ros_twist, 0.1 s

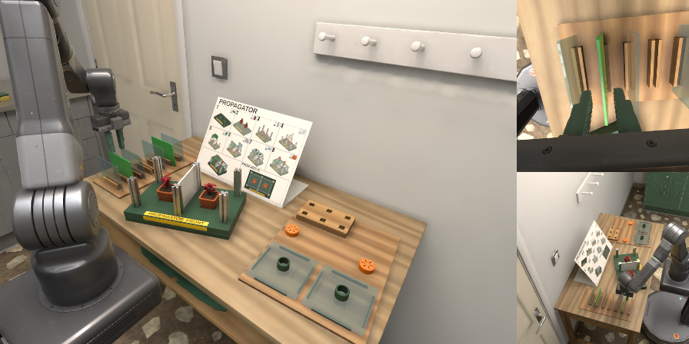R 384 370 144, 0 0 -100, 100 1 0, 24. Base. Camera -89 -568 600, 71 50 -50, 60 -80 4

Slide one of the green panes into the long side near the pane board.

twist: {linear: {x: 0.011, y: -0.008, z: -0.101}, angular: {x: 0.00, y: 0.00, z: 0.00}}
gripper: {position: 0.024}
cmd_vel: {linear: {x: 0.000, y: 0.000}, angular: {z: 0.00}}
